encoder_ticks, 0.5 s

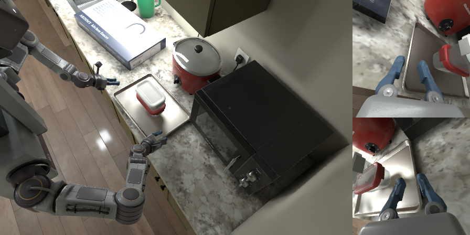R joints 85 44 54 105 -8 40 123, 498 -151 983, 82 26 -51, 9 -94 -34, 23. L joints 90 62 43 114 -18 40 117, 460 262 982, 85 -11 -52, 8 -94 34, 26. Torso joints 758. Base. Camera 277 -532 1946, 30 39 -87, 83 -56 4
3014,2552,2664,3240,1956,2505,3446,23,3071,2755,2537,3341,1844,2505,3375,26,758,0,0,2048

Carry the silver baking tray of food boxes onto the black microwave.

2951,2457,2675,3072,1943,2450,3477,23,3002,2639,2560,3180,1843,2467,3451,26,758,0,0,2048
